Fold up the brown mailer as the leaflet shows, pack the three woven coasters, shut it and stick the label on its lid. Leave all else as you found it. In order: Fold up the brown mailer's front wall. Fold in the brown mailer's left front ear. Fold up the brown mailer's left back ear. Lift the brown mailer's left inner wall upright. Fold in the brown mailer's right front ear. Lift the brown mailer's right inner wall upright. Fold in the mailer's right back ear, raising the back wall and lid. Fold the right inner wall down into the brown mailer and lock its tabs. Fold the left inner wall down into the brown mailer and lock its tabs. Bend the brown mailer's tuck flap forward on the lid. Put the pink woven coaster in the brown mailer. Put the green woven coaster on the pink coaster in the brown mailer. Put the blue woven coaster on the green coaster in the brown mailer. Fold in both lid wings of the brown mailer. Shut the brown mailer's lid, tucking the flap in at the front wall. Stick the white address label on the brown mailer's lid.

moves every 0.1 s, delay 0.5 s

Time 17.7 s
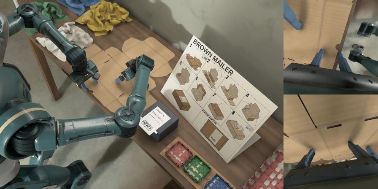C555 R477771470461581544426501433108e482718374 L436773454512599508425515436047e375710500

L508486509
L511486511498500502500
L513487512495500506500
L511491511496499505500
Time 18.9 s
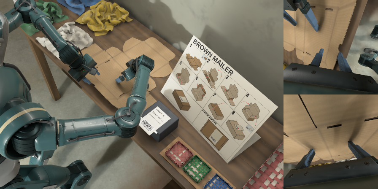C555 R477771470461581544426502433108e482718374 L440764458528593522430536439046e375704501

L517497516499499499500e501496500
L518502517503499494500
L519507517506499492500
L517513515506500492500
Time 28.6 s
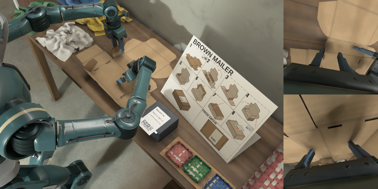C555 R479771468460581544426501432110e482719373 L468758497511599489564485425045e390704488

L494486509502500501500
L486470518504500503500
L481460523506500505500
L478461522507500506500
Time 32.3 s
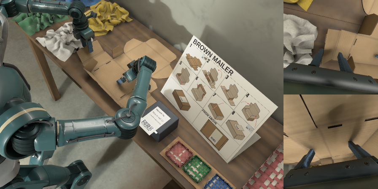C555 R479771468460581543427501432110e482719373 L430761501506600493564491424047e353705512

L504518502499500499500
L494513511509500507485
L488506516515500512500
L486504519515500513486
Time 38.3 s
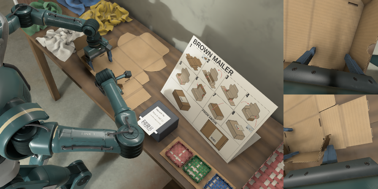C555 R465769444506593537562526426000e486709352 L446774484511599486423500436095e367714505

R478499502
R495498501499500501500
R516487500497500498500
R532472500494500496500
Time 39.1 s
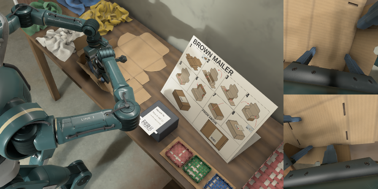C555 R452767457484597520562525425000e483709375 L446774484511599486423499436095e367714505

R541500466497500498535e506495468
R539513467498500498500
R534527472498500498500
R529538476
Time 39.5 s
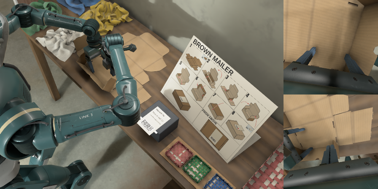C555 R465750453491599512563515424005e483700375 L446774484511599486423499436095e367714505

R521547483
R514549490499500500500
R507537496
R503522499
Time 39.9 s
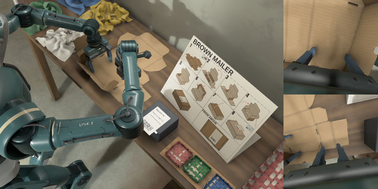C555 R481751439494599509564511424041e485698362 L446774484511599486423500436095e367714505

R501509501
hold
hold
R498503504502500501500
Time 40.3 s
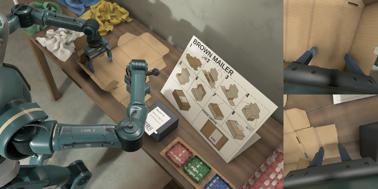C555 R489770433494600507564509423045e486706356 L446774484510599487423499436095e367714505

R497501506503501503500
R497499506503501503500
R498498504502500503500
R499494503502500502500
R500491502502500502500
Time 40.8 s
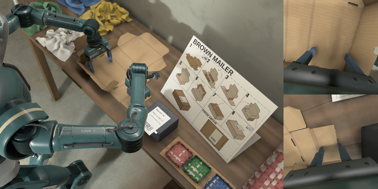C555 R489772433495600507564508423045e486708356 L446774484511599486423500436095e367714505

R499488503
R499487504
R497486507
R495486508498500499500
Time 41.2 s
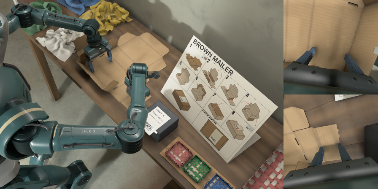C555 R488771434492599510563513423045e486708355 L446774484511599486423499436095e367714505

R493487510497500498500
R492488513497500497500
R490491515497500498500
R489493517498500499491e498493518
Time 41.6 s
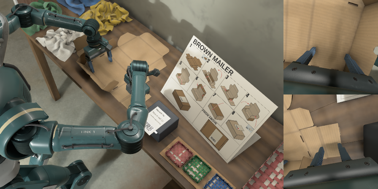C555 R487766435490599512563516424045e486707355 L446774484511599486423499436095e367714505

R489496518503500503500e499497511
R491499518508500507490
R491506517511500510500
R492511514511500509492
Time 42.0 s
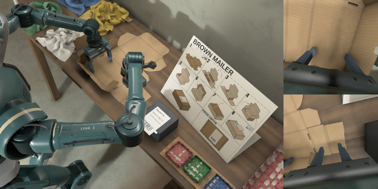C555 R484760439493599509563511423045e486704360 L446774484511599486423499436095e367714505

R500512503501500501500
R509509491490500492485
R515506484484500487500
R517504482484500487487
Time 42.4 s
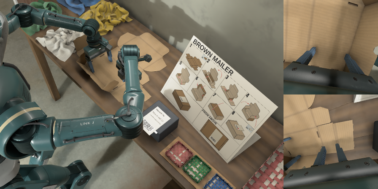C555 R479758446490599513563516424030e485703364 L446774484511599486423499436095e367713505

R513502488490500492500
hold
hold
hold
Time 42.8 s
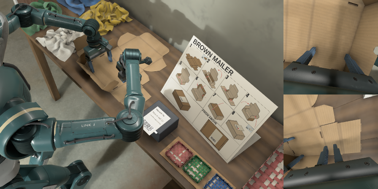C555 R478761447488598515563519424013e485705365 L446774484510599487423499436095e367713505

hold
hold
R501503502
hold
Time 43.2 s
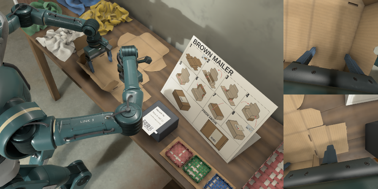C555 R483762441500600500564500423000e485702367 L446774484510599486423499436095e367713505

R501503502
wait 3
R506502495501500501540
R511503490502500502540
R513504487503500503540
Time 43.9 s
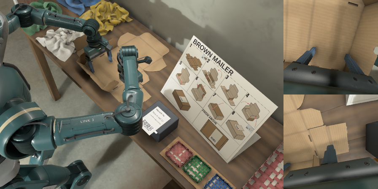C555 R483763442500600500564500423000e485702368 L446774484510599486423499436095e367713505

R513505487503500503540
R512509488502500503500
R510513491502500502500
R507517494
R505519497
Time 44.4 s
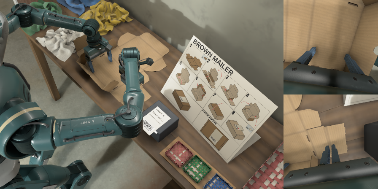C555 R485763440499600502564502423012e485703365 L446774484511599486423499436095e367713505

R503518499
R501516500
R501510501
hold
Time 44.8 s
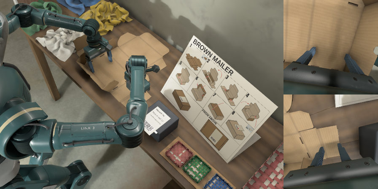C555 R489766434495600506563508423048e486705358 L446774484510599486423499436095e367713505

hold
R498504504
R495504508
R494504508
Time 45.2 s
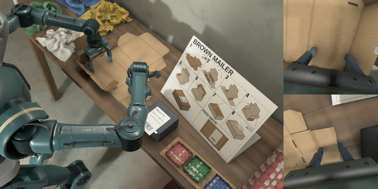C555 R490773433495600506563508423052e486708357 L446774484510599486423499436095e367713505

hold
hold
R496502505
R496499506502500503500
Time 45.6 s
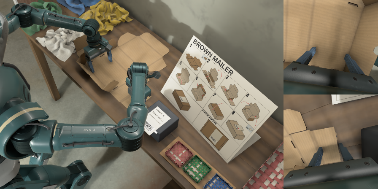C555 R490773433496600506563507423053e486708357 L446774484511599486423500436095e367713505

R495495507
R495491507
R494487509
R492485510e500492503
R490484513e500491505
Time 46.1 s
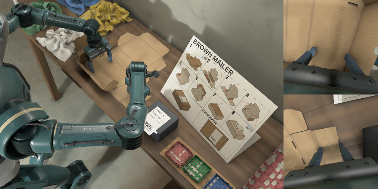C555 R489773434497600505563506423053e486708359 L446774484510599487423499436095e367713505

R489484514e500492508
R487486517
R485488519502499502490
R484493520
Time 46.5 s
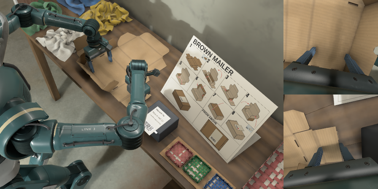C555 R489770434496600505563507422054e486707358 L446774484510599487423499436095e367713505

R485498520503499503483
R485503519506499506500
R486507518510500509493
R488513516512500511500
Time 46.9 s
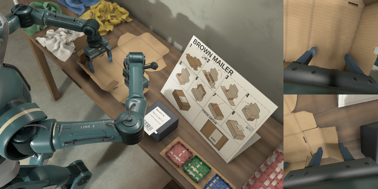C555 R487762437496600505563506422054e486703361 L446774484510599487423500436095e367714505

R491517513511500510493
R500518501501500501500
R509513491490500492485
R514506485485500488500
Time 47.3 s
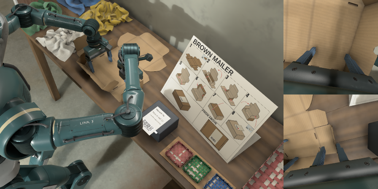C555 R481757445494599509563511423036e485702366 L446774484511598486423500436095e367714505

R517504483485500488486
R514507486489500492500
hold
R502512500499500500500
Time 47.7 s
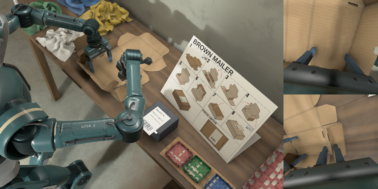C555 R478762448484597520561525425022e485706364 L446774484511599486423499436095e367714505

hold
hold
R499501503499500500500
R498491505497500499500
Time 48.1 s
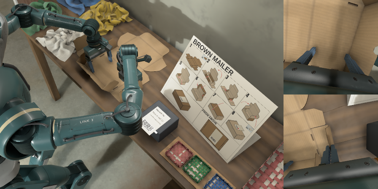C555 R483761442500600501564501423003e485702368 L446774484511598486423500436095e367714505

R495482508495500497500
R493477512495500496500
R489477516495500496500
R486477519496500497500
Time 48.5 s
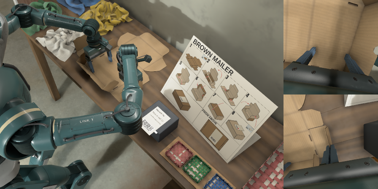C555 R483761442501600500563499423002e485702368 L446774484511599486423500436095e367714505

R484480522500500500500e491486521
R482484524504500503500
R481490526507500506500
R481497525508500507500
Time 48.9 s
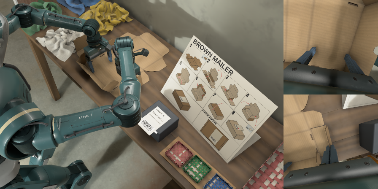C555 R482754443507599492563489423002e483698374 L446774484510599487423500436095e367714505

R487502517507500505500
R495505508504500503526
hold
hold
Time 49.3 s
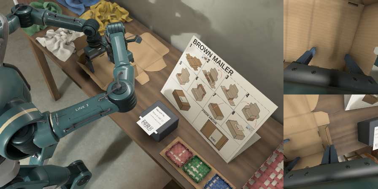C555 R476745450510599488563485424002e479692384 L446774484510599487423500436095e367714505

R501501502
hold
hold
R504500501499500500517
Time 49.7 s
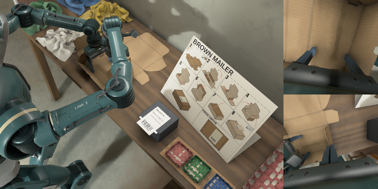C555 R470743457504600495563494423003e478692386 L446774484511599486423500436095e367714505

R519493502498500499500
R535488504498500498500
R543494513502500501500
R543507521506500505500
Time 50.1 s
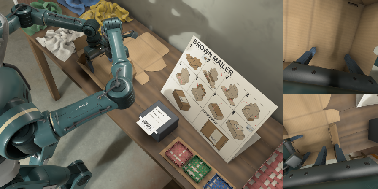C555 R470744457504600496563495423028e478693386 L446774484511599486423499436095e367714505

R537523518507500507500
R530536510506499505500
R523546503505499503500
R518550499503500502500
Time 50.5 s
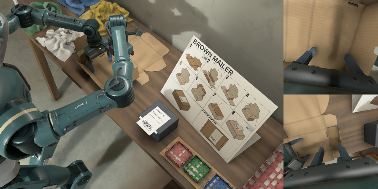C555 R477740458505600495563493423045e478691387 L446774484511599486423500436095e367714505

R512552497502500502500
R507550497
R504538498
R502522500
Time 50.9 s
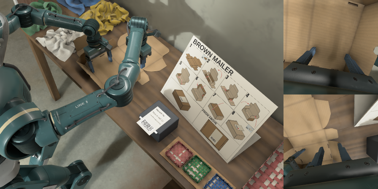C555 R492748464497600503564504423045e477697390 L446774484511599486423500436095e367714505

R501509502
hold
R501505501
hold
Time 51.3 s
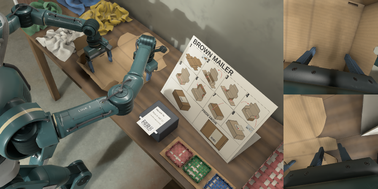C555 R498768463494600507563509423045e478708389 L446774484510599486423499436095e367714505

R500505502
R498504505
R496503509
R495501509
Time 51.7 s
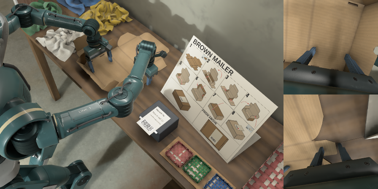C555 R498773462495600507564508423045e477710389 L446774484511599486423500436095e367714505

R497498506
R497494504
R497490505
R496489506501500501500
R495487507
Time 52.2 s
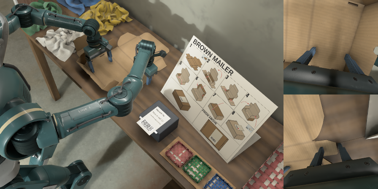C555 R498773463495600506563508423046e476710390 L446774484510599487423500436095e367714505

R493485509
R492485511
R490487513
R489489515
